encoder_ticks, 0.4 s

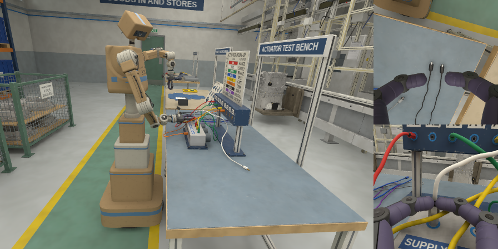R joints 22 16 -92 65 70 -7 133, 479 -130 123, 98 21 5, 21 -98 3, 1, tips 0 -10 131, 0 7 131. L joints 113 61 -111 127 -82 8 82, 302 361 240, 0 -1 -100, -29 96 -1, 22, tips 0 19 130, 0 -19 131. Torso joints 598. Base. Camera 259 -1589 550, 11 94 -32, 99 -9 5
2302,2226,1002,2786,2848,1973,3566,1,0,-10,131,0,7,131,3339,2738,784,3494,1110,2144,2981,22,0,19,130,0,-19,131,598,0,0,2048

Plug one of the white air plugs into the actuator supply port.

2294,2211,1011,2746,2841,1991,3588,0,0,4,120,0,-16,114,3339,2736,783,3491,1111,2145,2980,22,0,20,130,0,-20,131,597,0,0,2048
